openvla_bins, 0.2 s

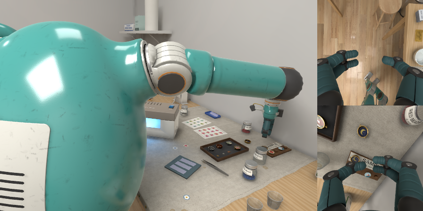R 476 135 889, -1 94 33, 56 -27 79, 13, tips 0 -17 129, 12 13 130, -12 13 131. L -576 -92 965, -19 73 66, 88 -16 44, 50, tips 0 34 131, 12 -32 132, -12 -33 132. Base. Camera 1226, 1 -94 -33

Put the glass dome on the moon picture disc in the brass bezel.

105 123 137 128 106 120 0 128 128 128 128 128 128 128 128 128 128 128 128 128 128 128 101 128 128 128 128 128 128 128 128 128 128 128 128
